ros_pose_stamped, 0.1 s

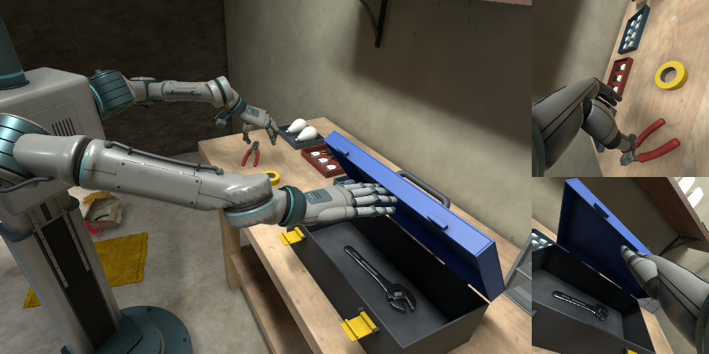R 751 143 187, 33 35 -88, 58 66 48, 26, tips 56 104 74, 27 140 92, 5 150 96, -17 141 92, -40 121 80. L 340 529 90, -9 33 -94, -92 -39 -5, 69, tips 15 -6 122, 21 -90 122, 4 -90 123, -13 -90 119, -28 -90 104. Camera 866 -337 607, -42 72 -55, 86 50 -1
right_pose: {position: {x: 0.7514, y: 0.1430, z: 0.1869}, orientation: {x: 0.343, y: 0.906, z: 0.231, w: 0.095}}
right_gripper: {position: 0.0264}
right_thumb: {thumb_x: 0.0560, thumb_y: 0.1037, thumb_z: 0.0740}
right_index: {index_x: 0.0269, index_y: 0.1403, index_z: 0.0922}
right_middle: {middle_x: 0.0047, middle_y: 0.1499, middle_z: 0.0965}
right_ring: {ring_x: -0.0173, ring_y: 0.1414, ring_z: 0.0924}
right_little: {little_x: -0.0400, little_y: 0.1210, little_z: 0.0803}
left_pose: {position: {x: 0.3403, y: 0.5289, z: 0.0902}, orientation: {x: -0.825, y: 0.539, z: 0.129, w: 0.114}}
left_gripper: {position: 0.0688}
left_thumb: {thumb_x: 0.0147, thumb_y: -0.0059, thumb_z: 0.1221}
left_index: {index_x: 0.0209, index_y: -0.0898, index_z: 0.1224}
left_middle: {middle_x: 0.0042, middle_y: -0.0896, middle_z: 0.1230}
left_ring: {ring_x: -0.0127, ring_y: -0.0903, ring_z: 0.1193}
left_little: {little_x: -0.0278, little_y: -0.0903, little_z: 0.1035}

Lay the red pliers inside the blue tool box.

right_pose: {position: {x: 0.7514, y: 0.1428, z: 0.1870}, orientation: {x: 0.343, y: 0.906, z: 0.231, w: 0.096}}
right_gripper: {position: 0.0266}
right_thumb: {thumb_x: 0.0560, thumb_y: 0.1037, thumb_z: 0.0739}
right_index: {index_x: 0.0273, index_y: 0.1401, index_z: 0.0918}
right_middle: {middle_x: 0.0037, middle_y: 0.1508, middle_z: 0.0955}
right_ring: {ring_x: -0.0173, ring_y: 0.1414, ring_z: 0.0923}
right_little: {little_x: -0.0401, little_y: 0.1214, little_z: 0.0804}
left_pose: {position: {x: 0.3069, y: 0.5457, z: 0.0765}, orientation: {x: -0.813, y: 0.549, z: 0.154, w: 0.122}}
left_thumb: {thumb_x: 0.0148, thumb_y: -0.0057, thumb_z: 0.1221}
left_index: {index_x: 0.0209, index_y: -0.0900, index_z: 0.1223}
left_middle: {middle_x: 0.0042, middle_y: -0.0898, middle_z: 0.1230}
left_ring: {ring_x: -0.0126, ring_y: -0.0905, ring_z: 0.1193}
left_little: {little_x: -0.0281, little_y: -0.0909, little_z: 0.1033}
